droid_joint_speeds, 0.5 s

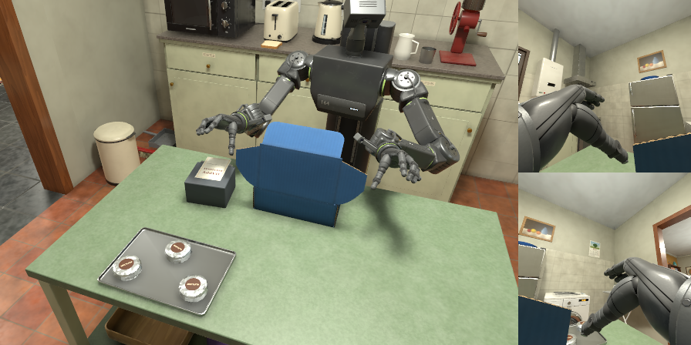R joints 55 12 -28 81 -24 -41 82, 761 -139 199, 90 28 -35, 44 -50 74, 81, tips 13 -11 103, 18 86 105, 4 89 105, -10 90 103, -24 88 86. L joints 57 39 -42 95 -24 -63 103, 711 297 198, 94 4 -35, -24 -64 -73, 81, tips 13 10 103, 18 -89 104, 3 -90 105, -10 -90 102, -24 -88 86. Torso joints 570. Base. Camera 1469 363 697, -73 -39 -57, -48 88 2

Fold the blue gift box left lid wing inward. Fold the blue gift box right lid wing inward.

[-0.01, 0.01, -0.11, 0.02, -0.07, 0.09, 0.05, 0.00, 0.000, 0.000, 0.000, 0.000, 0.000, 0.000, 0.000, 0.000, 0.000, 0.000, 0.000, 0.000, 0.000, 0.000, 0.000, -0.02, 0.01, -0.07, 0.11, -0.07, 0.03, -0.06, 0.00, 0.000, 0.000, 0.000, 0.000, 0.000, 0.000, 0.000, 0.000, 0.000, 0.000, 0.000, 0.000, 0.000, 0.000, 0.000, 0.001, 0.000, 0.000, 0.000]
